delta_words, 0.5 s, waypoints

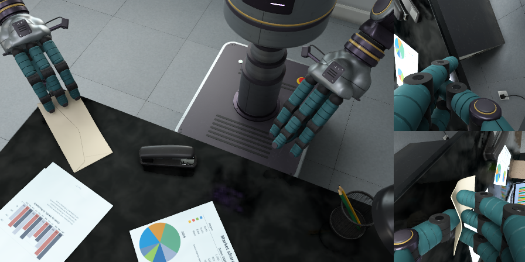R -367 833 656, 48 55 -68, 32 -84 -45, 0, tips 0 -12 233, 37 8 234, 0 15 236, -37 8 234. L 243 829 536, -53 74 -41, 59 67 45, 0, tips 0 -27 228, 37 -14 248, 0 -50 253, -37 -15 249. Camera 900, 0 84 55, 100 0 0

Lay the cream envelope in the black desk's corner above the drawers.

R left 8 down 16 away 5 tipaway 1t500507497i500500499m500494498r500499500 L right 0 tipaway 0t500470475i500501500m500523498r500501499
